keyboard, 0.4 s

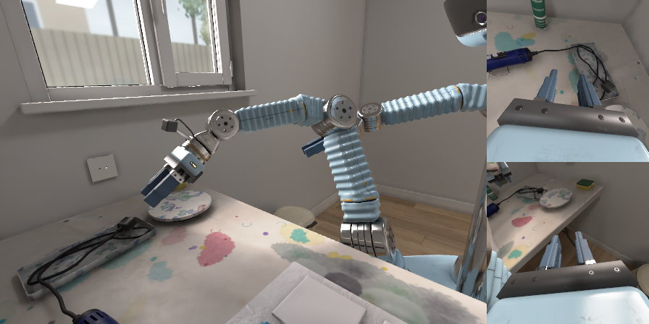R 201 193 744, -91 42 0, 0 0 100, 30. L -215 193 455, -71 57 -41, -50 0 86, 41. Camera 348, -2 28 96, 100 7 0

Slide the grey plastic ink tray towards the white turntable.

esc
